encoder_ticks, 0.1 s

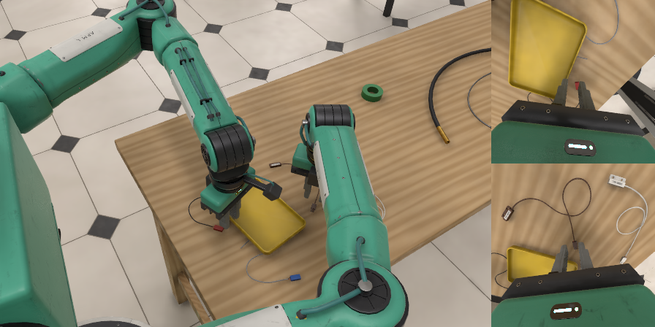R joints 91 8 -97 74 -87 84 -160, 647 40 42, 1 0 -100, 71 -71 1, 22. L joints 93 29 -98 119 89 -83 28, 451 57 45, 0 0 -100, -89 -46 0, 22. Torso joints 573. Camera 259 -420 789, 29 60 -75, 91 -42 1
3087,2141,948,2887,1053,3002,233,22,3109,2372,932,3406,3061,1103,2367,22,573

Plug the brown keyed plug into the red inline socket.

3079,2138,944,2878,1048,2996,233,22,3107,2383,934,3431,3055,1101,2488,22,573
